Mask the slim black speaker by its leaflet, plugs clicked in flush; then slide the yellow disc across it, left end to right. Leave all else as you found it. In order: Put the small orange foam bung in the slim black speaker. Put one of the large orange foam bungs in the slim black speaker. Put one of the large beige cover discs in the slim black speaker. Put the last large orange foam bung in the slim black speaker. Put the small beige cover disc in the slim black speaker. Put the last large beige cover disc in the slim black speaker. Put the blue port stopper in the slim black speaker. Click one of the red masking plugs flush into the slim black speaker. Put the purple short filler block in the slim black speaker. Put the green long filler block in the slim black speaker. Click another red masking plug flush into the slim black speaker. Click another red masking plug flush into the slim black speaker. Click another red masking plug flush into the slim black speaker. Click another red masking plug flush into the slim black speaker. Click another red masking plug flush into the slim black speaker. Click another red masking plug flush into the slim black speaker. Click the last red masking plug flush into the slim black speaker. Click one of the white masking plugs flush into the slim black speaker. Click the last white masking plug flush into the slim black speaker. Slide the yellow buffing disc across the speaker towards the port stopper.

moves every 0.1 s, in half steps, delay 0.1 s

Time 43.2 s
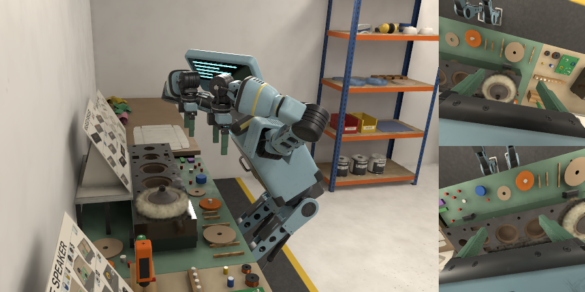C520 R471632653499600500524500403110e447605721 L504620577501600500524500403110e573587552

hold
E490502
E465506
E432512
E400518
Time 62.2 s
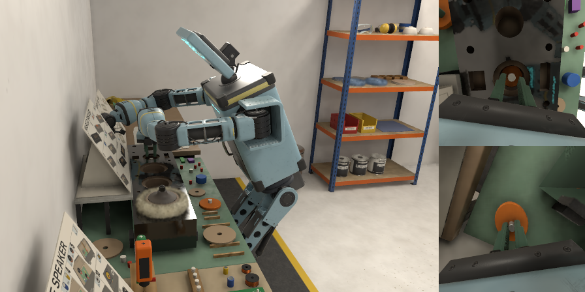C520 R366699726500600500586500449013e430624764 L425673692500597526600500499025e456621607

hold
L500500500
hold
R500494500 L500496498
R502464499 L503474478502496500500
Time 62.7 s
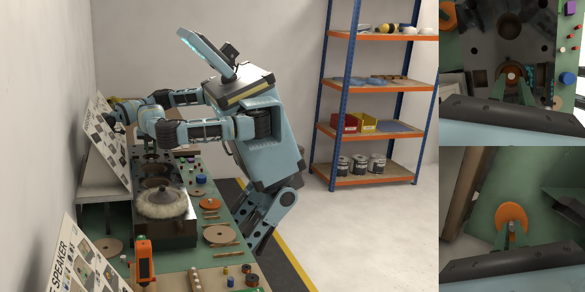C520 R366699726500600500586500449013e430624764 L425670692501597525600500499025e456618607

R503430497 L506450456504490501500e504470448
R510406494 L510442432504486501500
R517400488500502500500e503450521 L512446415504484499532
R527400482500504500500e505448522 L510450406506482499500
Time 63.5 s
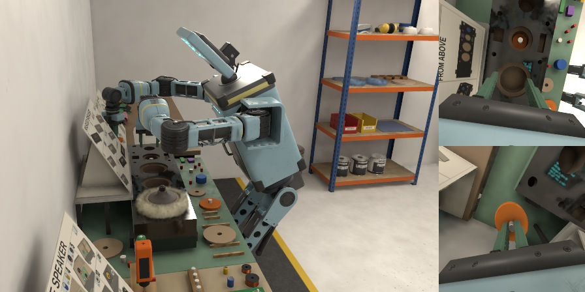C520 R377664718499600500583500444013e432609772 L429650659493595531598500521057e465611576

R575452438500510498500e499474496 L500466399506480501500e558486421
R576464432500512498500 L496470398504480501500
R577474428500512498500 L494468398504480501500
R576482426500512498500 L492472397506480501500
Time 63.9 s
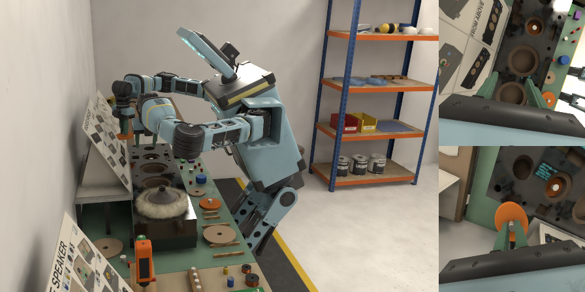C520 R393654705500600500578500438013e432603772 L428642637487593534593500536057e477608559

R572486423500512500500 L488474396505480503500
R571490420500512500500e484486449 L486476394504480501500
R569492418500512498500e483482440 L484476395504478501500
R566494415500514498500 L480478396505478503500
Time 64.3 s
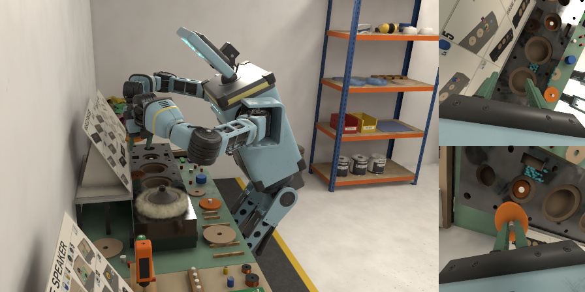C520 R409651687499600501572501431013e429601763 L426637615480592535587500550057e491608547

R562496412500514500500 L476482395505478503500
R559496409500512500500 L474486393503478503500e540494479
R555498408498512500500 L472488394503478505500e537492482
R552498405498512500500 L471494398503480505500
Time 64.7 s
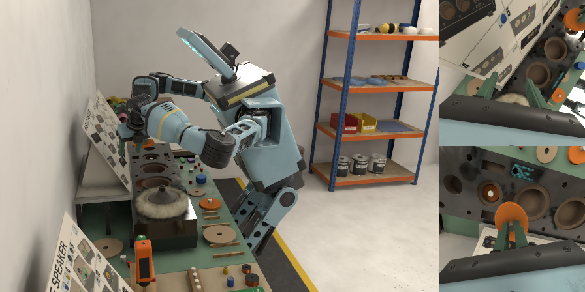C520 R422650668500600501565501424013e426599747 L421633592472590535577500563057e501607541

R548500405500512500500 L470508402503480505500
R546506404500512500500 L470536411503482503500
R542510401500512500500e515498403 L472558419503484503500
R538520402500512500500e521504404 L474576430501486504500
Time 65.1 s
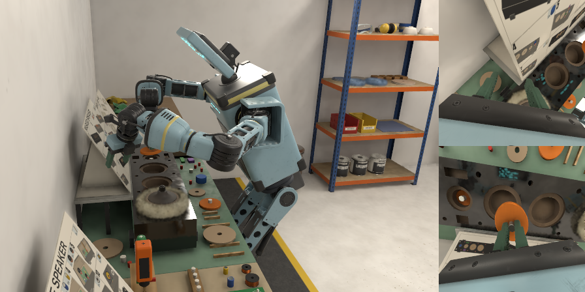C520 R433651647500600501557501418013e426599726 L415637571465588533568499574057e506609539

R533532405498512500500e526512410 L476584439501486504500
R529550414498510500500 L478590445501488502500
R522566425500508500500 L479594450501490502500
R513572448500506502500 L480596454500490502500
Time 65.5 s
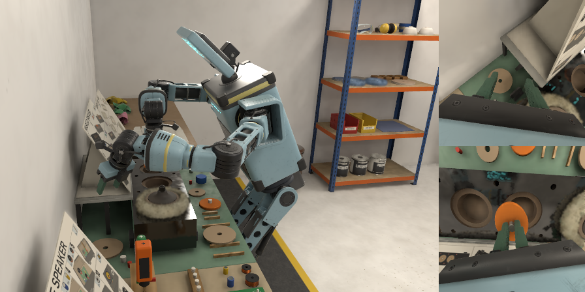C520 R440659627500600501550501414013e432601706 L409656558460586531560499580057e508615539

R507566473 L479596458499490504500
R502540492 L482598463501492502500e487532509
R499514498498500500500 L484600465501492502500
L485598468500492502500
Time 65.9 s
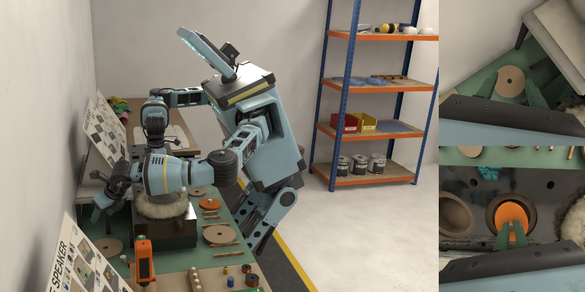C520 R442670622500600501549501413013e435609698 L405677549457585529555499584057e506623541

L488600474500494502500
L492590482
L496572491
L499540496
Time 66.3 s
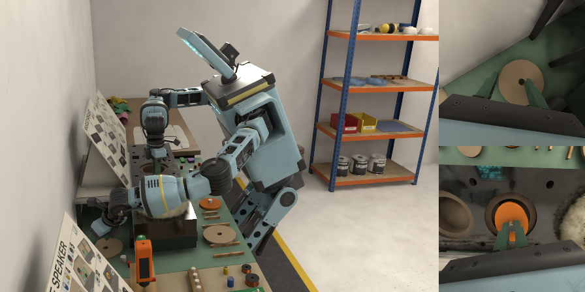C520 R441670621500600500549500413013e435609698 L403697544455585528552500585057e501632545

L500514500
L500500500500498500500
hold
hold
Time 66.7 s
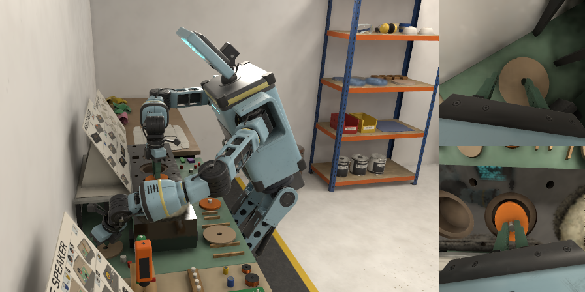C520 R442670622500600500549500413013e435609698 L403701544455585528551500586057e500635547

R501508504
R501516506 L498500500
R501524504 L495506505
R500526500e502508499 L491512510
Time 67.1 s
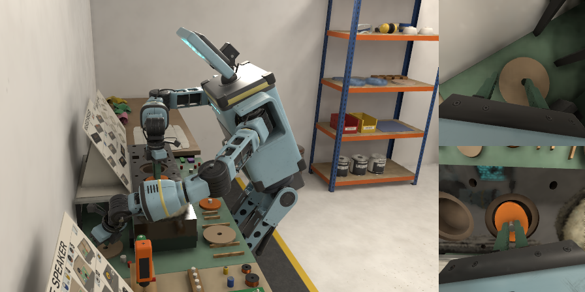C520 R442672622500600500549500413013e435610699 L402701544455585528551500586057e500635547

R500532498e503510497 L494516507498500500500
R500536500 L498514501
R500532500 L500512500500500500500
R500520500 L500506500
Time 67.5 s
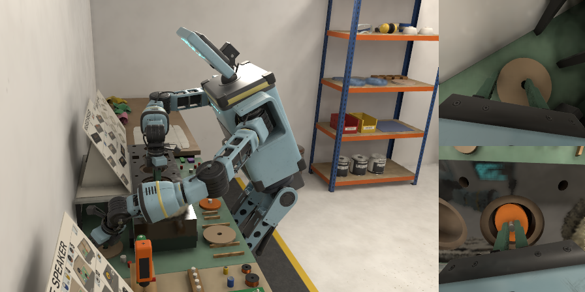C520 R442680622500600500549500413013e435613699 L401704545455585527551500586057e498636548

R500512500 L500506500
hold
R498502500500500500513 L500506500500500498485
hold
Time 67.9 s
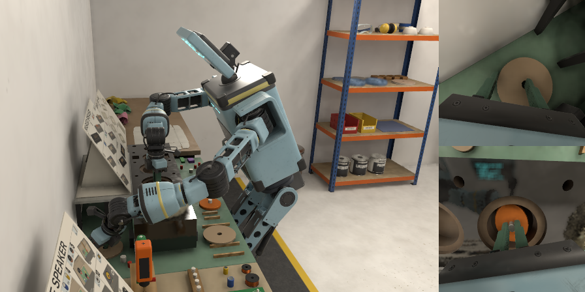C520 R442682622500600500549500413013e435615698 L401705545454585527551500586057e498637548

R500500500
hold
R500496498 L500502500
R500484500 L500494500498502501492
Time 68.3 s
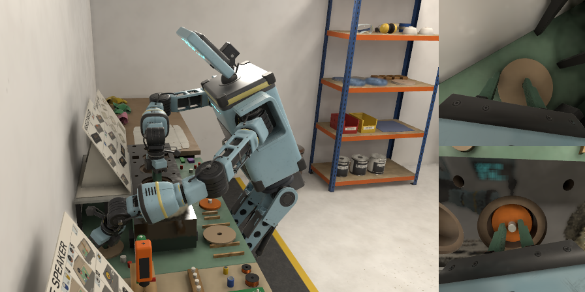C520 R442682622500600500549500413026e435615698 L401704545455585528551499586050e498637549

R500468500 L500486500
R500454500 L500474500
R500450500 L500466500
R500466500 L500470498
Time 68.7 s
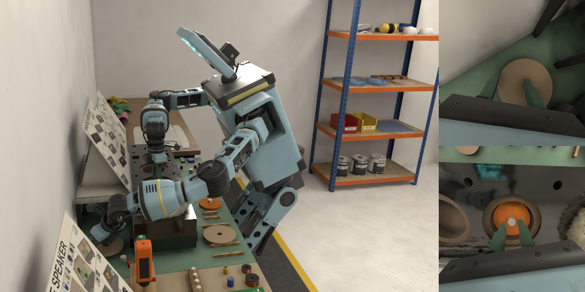C520 R442674622500600500549500413026e435612699 L401701545454585527552501586050e499636548

L500482500
R500500500 L500492500
hold
hold
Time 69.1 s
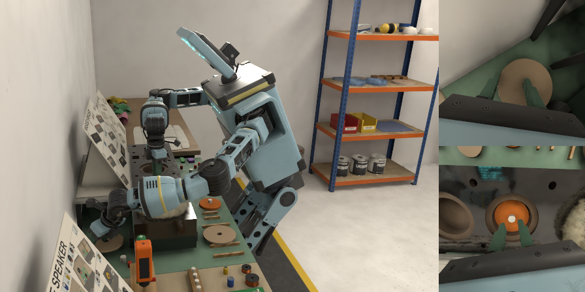C520 R442671622500600500549500413026e435610699 L401697545454585527552501586050e500634546

hold
R500488500 L500464500e504478491
R500480500 L500426500502502500500e508462483
R500484500 L500400500502506499500e506456485
R502496500 L501396502500510498500e503458488
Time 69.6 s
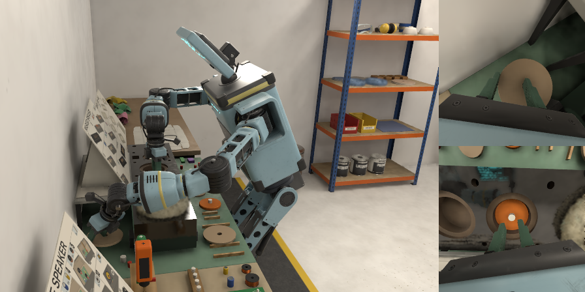C520 R442669622500600500549500413026e435608699 L401689545454585527552501585050e501629544

L500388502500512500500e500456490
L500390500500512500500e495456495
L500390502500514498500
L500392502500518498500
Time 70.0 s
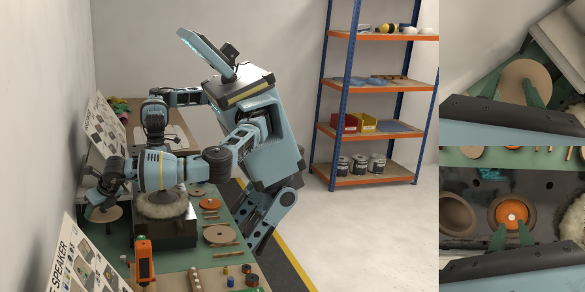C520 R442668622500600500549500413026e435608699 L402666545457585531559500581050e501620542

L501412502500520500500
L501434502500520500500
L501464502500514500500
hold
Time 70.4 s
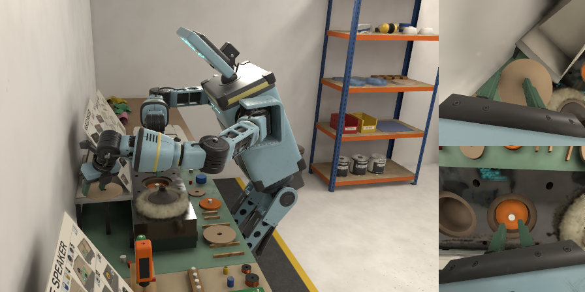C520 R442668622500600500549500413026e435608699 L402646546462585537570500571050e496613544

hold
B499500500
B492501500
B479504500
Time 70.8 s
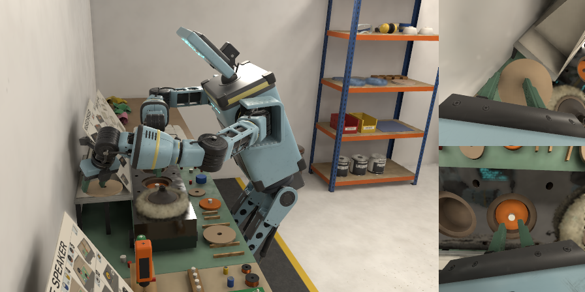C520 R442668622500600500549500413026e435608699 L402645546463585538572500569050e496612544

B465507500
B453509499
B445510499
B442510499
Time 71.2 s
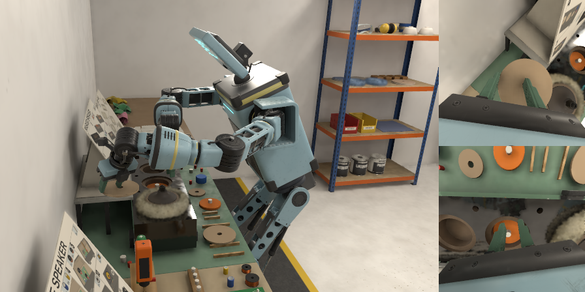C520 R459668623500600500549500413026e449608700 L419645547463585538572500569050e510612545

B444510500
B450509500
B460507500
B472505499
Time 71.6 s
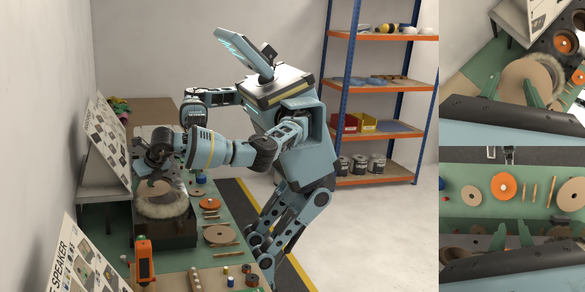C520 R483668625500600500549500413026e473608701 L443645548463585538572501569050e534612547

L492502500500500498500 B487503499
hold
hold
hold
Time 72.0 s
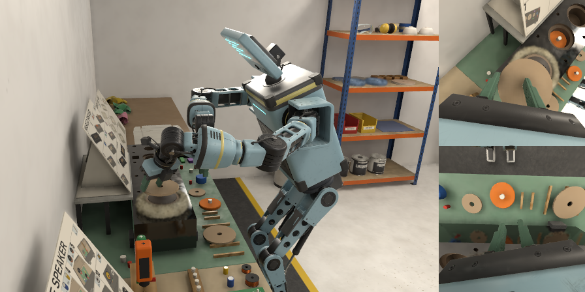C520 R488668625500600500548500412026e481608702 L448645549463585538572500569050e541612547

hold
hold
L502500500
hold
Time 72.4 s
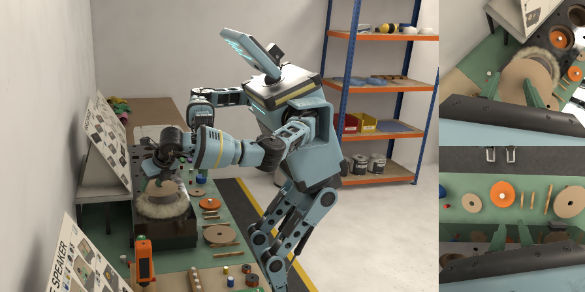C520 R488668625500600500548500412026e481608702 L448645549463585538572500569050e541612547

hold
hold
R512518517
R525540533
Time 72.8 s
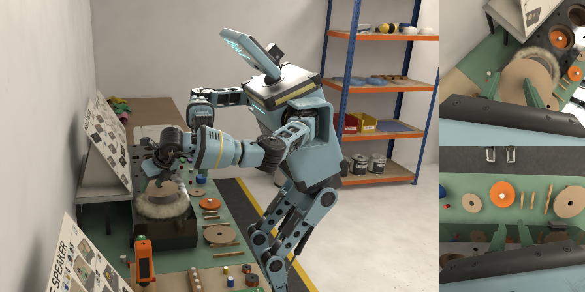C520 R488669625500600500548500412026e481608702 L448645549463585538572500569050e541612547

R526562539
R524576537500500500506
R522584530
R519584523e499540512
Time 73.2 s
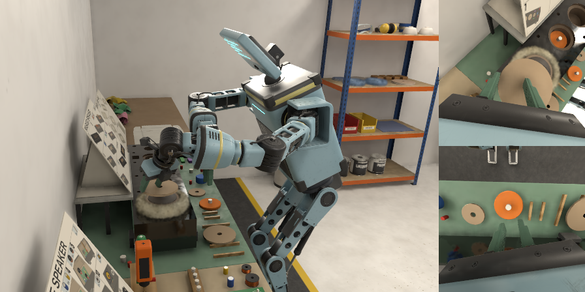C520 R494683634500600500549500413032e478615708 L448645549463585538572500569050e541612547

R512574517e503532507
R506558510
R501532504
R501512502
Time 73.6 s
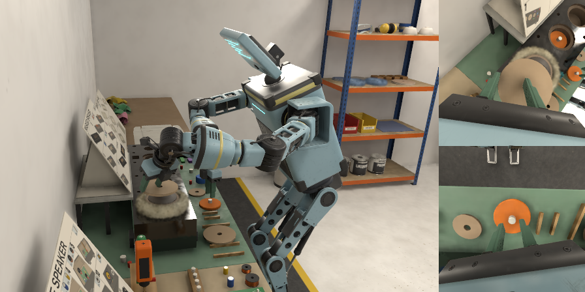C520 R496698637500600500549500413032e479623710 L448645549463585538572500569050e541612547

hold
hold
R499508498
R499518496
R500526498
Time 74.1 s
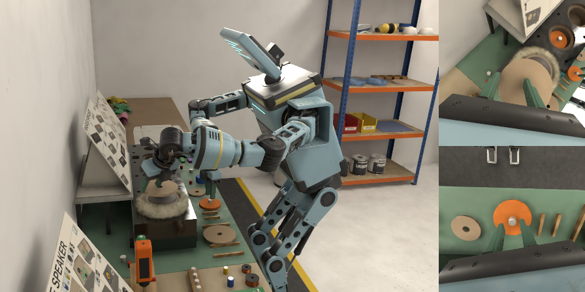C520 R496699637500600500549500413032e479624710 L448645549463585538572500569050e541612547

R500528500
R500520500
R500510500
hold
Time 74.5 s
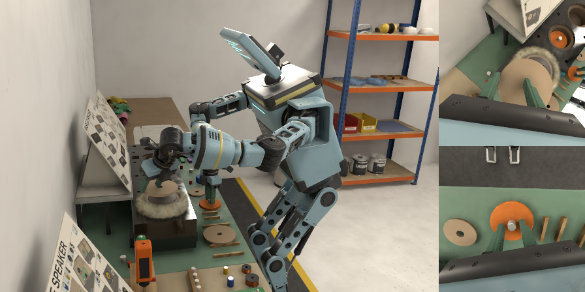C520 R496704636500600500549500413032e480627709 L448645549463585538572500569050e541612547

hold
R500500500500500500478
hold
hold
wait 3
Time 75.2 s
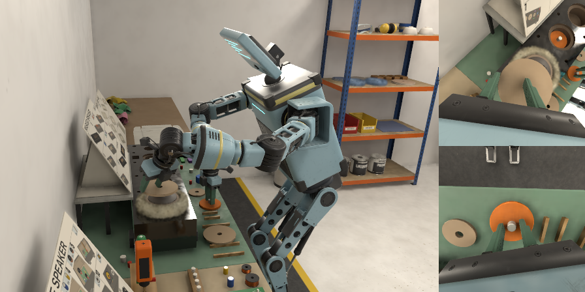C520 R496704636500600500549500413030e480628709 L448645549463585538572500569050e541612547

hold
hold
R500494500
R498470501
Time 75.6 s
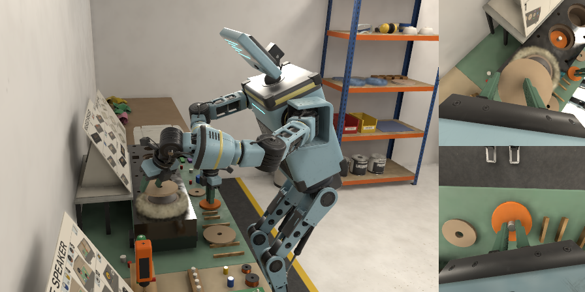C520 R496704636500600500549500413015e480628709 L448645549463585538572500569050e541612547

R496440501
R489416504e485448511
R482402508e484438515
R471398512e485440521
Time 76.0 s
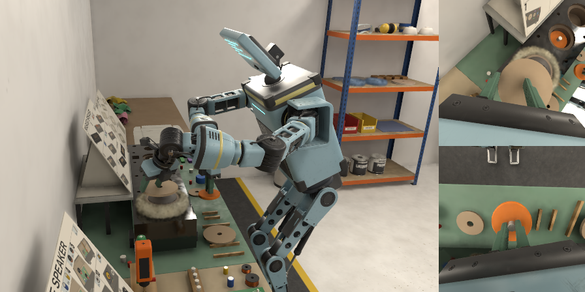C520 R494690637500600500549500413016e478621710 L448645549463585538572500569050e541612547

R459404515500500500504e488446526
R446414520e488454532
R430426525e489460537
R417452530e490476535
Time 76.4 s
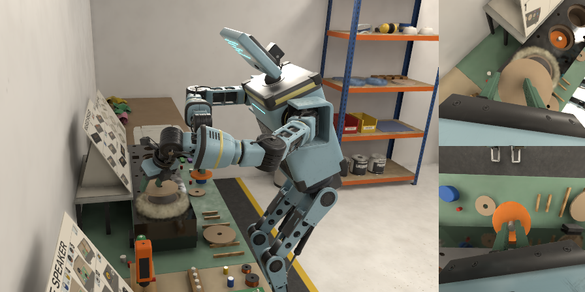C520 R484670641500600500549500413014e475609716 L448645549463585538572500569050e541612547

R406472531e492486535
R401490534e493496531
R397496535e494500525
R399500536500500500500e496504518
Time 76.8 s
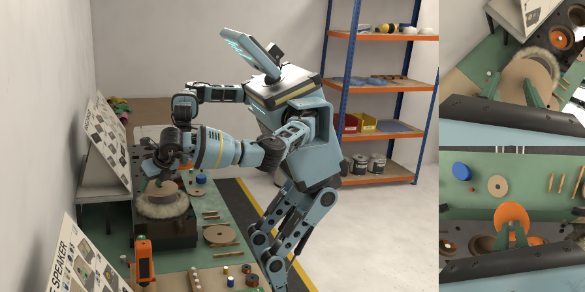C520 R463665648500600500549500413013e473605724 L448645549463585538572500569050e541612547

R400500534e499504512
R400504534e501504504
R406510533
R428520526500500502500
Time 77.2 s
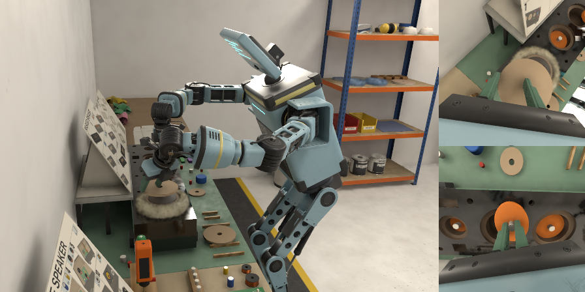C520 R441665655501600500549500413013e473606726 L448645549463585538572500569050e541612547

R455528516
R480522506
hold
hold
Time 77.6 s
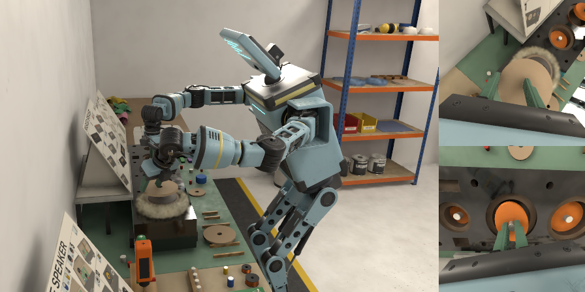C520 R433670659500600500549500413013e473610725 L448645549463585538572500569050e541612547

hold
R500510502
R499520504
R500526502
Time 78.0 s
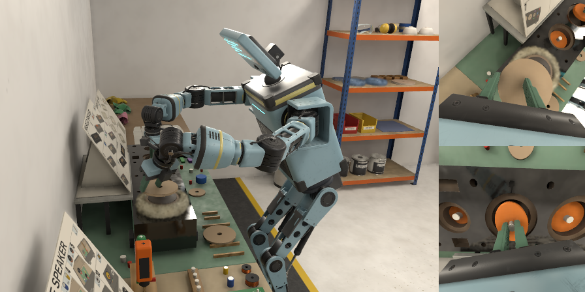C520 R433671659500600500549500413012e473610725 L448645549463585538572500569050e541612547

R500528500
R500532500
R500534500
R500532500
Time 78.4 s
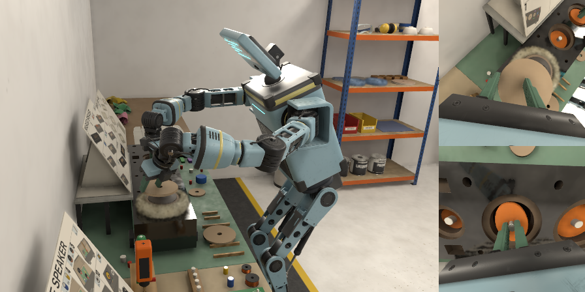C520 R433677659500600500549500413012e473613724 L448645549463585538572500569050e541612547

R500524500500500500514
hold
hold
R500500500
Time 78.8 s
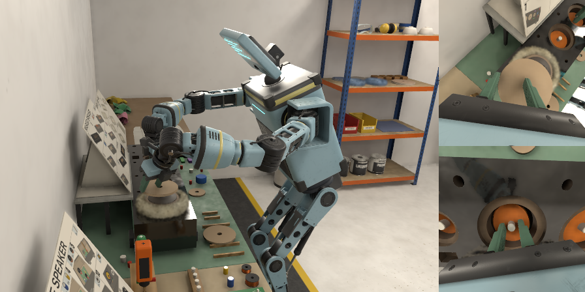C520 R433682659500600500549500413026e473616724 L448645549463585538572500569050e541612547

R500498500
R500486500
R500468500e497476503
R500452500
R500448500
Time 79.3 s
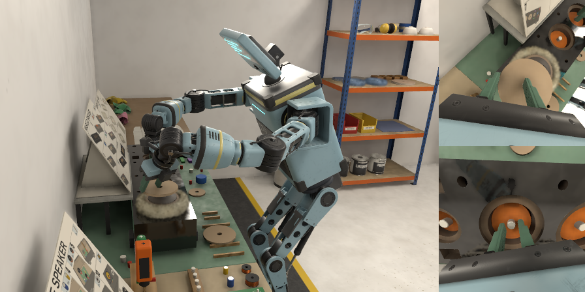C520 R433678659500600500549500413026e473614724 L447645549463585538572500569050e541612547

R500466500
hold
hold
R532488503 L494500535500502500500
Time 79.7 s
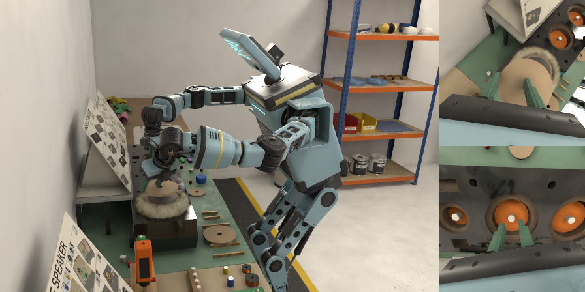C520 R433671659500600500549500413026e473610725 L448645549463585538572500569050e541612547

R566478509 L487500573500506500500
R585476514e493480554 L481500596500508500500
R595484514500500500540e495482546 L479502604502508500500
R602496512500500498540e497492538 L481506606502508500500
